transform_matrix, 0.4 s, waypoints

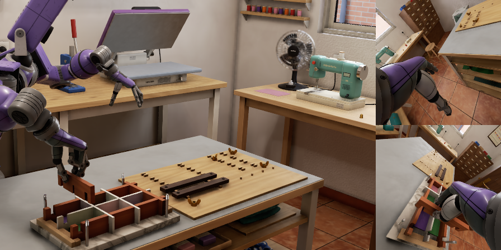R 349 -603 148, 4 -5 -100, 82 57 1, 8, tips 16 36 124, 24 58 125, 7 59 125, -10 43 56. L 455 302 122, 0 0 -100, -100 0 0, 96, tips 15 12 123, 21 -106 124, 4 -106 125, -13 -107 122. Base. Camera 531 -1898 654, 8 96 -27, 100 -7 4
right matrix: -0.566 0.823 0.045 0.349 0.822 0.567 -0.049 -0.603 -0.066 0.009 -0.998 0.148; gripper: 0.008; thumb: 0.016 0.036 0.124; index: 0.024 0.058 0.125; middle: 0.007 0.059 0.125; ring: -0.010 0.043 0.056
left matrix: 0.001 -1.000 -0.002 0.455 -1.000 -0.001 0.000 0.302 0.000 0.002 -1.000 0.122; gripper: 0.096; thumb: 0.015 0.012 0.123; index: 0.021 -0.106 0.124; middle: 0.004 -0.106 0.125; ring: -0.013 -0.107 0.122
base: 0.000 0.000 0.000

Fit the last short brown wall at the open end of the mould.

right matrix: -0.638 0.769 0.042 0.327 0.768 0.639 -0.048 -0.631 -0.064 0.002 -0.998 0.134; gripper: 0.000; thumb: 0.016 0.047 0.121; index: 0.023 0.052 0.123; middle: 0.006 0.053 0.122
left matrix: 0.002 -1.000 -0.002 0.455 -1.000 -0.002 0.001 0.302 -0.001 0.002 -1.000 0.121
